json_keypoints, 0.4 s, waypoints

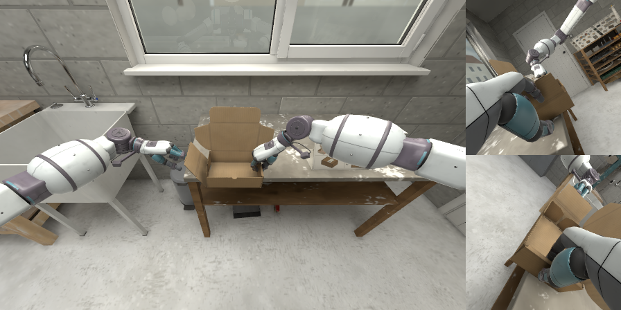R 722 -133 819, 15 -5 -99, 0 100 -5, 0, tips 22 60 152, 23 83 153, 9 56 77. L 719 231 842, 0 -56 -83, -1 83 -56, 20, tips 29 -45 153, 30 -117 154, 9 -54 93. Base. Head 0 43. Camera 227 0 1361, 73 0 -68, 0 -100 0
{"right": {"points": [704.1, -127.7, 937.5, 721.7, -143.2, 819.3, 721.8, -123.2, 818.4], "thumb": [21.8, 59.9, 152.0], "index": [22.9, 83.4, 153.3], "middle": [8.6, 56.5, 77.5]}, "left": {"points": [719.8, 298.5, 941.5, 719.3, 247.3, 831.2, 719.7, 214.4, 853.6], "thumb": [28.7, -45.5, 153.3], "index": [29.8, -117.5, 154.4], "middle": [8.6, -54.1, 92.6]}, "base": [0.0, 0.0, 0.000], "head": [0.001, 0.751]}

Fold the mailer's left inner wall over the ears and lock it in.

{"right": {"points": [704.9, -127.7, 925.5, 721.3, -144.3, 807.3, 721.4, -124.2, 806.2], "thumb": [25.5, 89.3, 137.4], "index": [25.8, 63.0, 146.5], "middle": [8.5, 55.6, 79.7]}, "left": {"points": [721.9, 226.3, 958.4, 721.5, 174.4, 848.3, 721.8, 141.0, 871.5], "thumb": [28.7, -45.0, 153.4], "index": [29.8, -119.1, 155.5], "middle": [8.6, -55.0, 91.9]}}
